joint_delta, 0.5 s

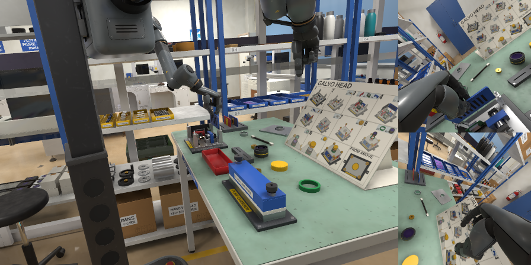R joints 24 91 -38 123 70 -42 22, 538 -299 321, -1 0 -100, 90 43 -1, 23, tips 17 19 124, 26 73 125, 6 44 75, -13 40 67. L joints 71 59 -124 119 -8 -48 120, 448 104 143, 4 -4 -100, -96 27 -5, 0, tips 16 -39 123, 24 -53 125, 6 -54 124, -13 -42 57. Torso joints 859. Base. Camera -133 -853 377, 44 85 -28, 87 -48 -8

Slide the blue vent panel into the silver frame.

R500500500501500500501499t500500500i500500500m500500499r500500500 L491496503492491498506500t504472486i499516492m500512493r500501500
